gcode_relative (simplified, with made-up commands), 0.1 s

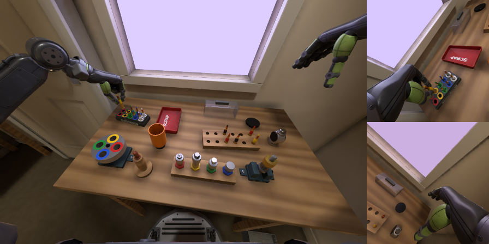R 440 -359 264, 0 0 -100, 100 0 0, 96, tips 15 -12 123, 21 106 124, 4 106 125, -13 107 122, -28 104 102. L 515 260 119, 1 -2 -100, -79 61 -2, 1, tips 15 -34 125, 16 -57 126, 7 -44 68, -10 -41 61, -22 -40 55. Camera 102 0 412, 70 0 -72, 0 -100 0

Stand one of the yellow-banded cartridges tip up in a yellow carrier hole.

T2 G91 G1 X-0.1 Y1.2 Z-11.9 A0.0 B0.0 C0.0 S0.0
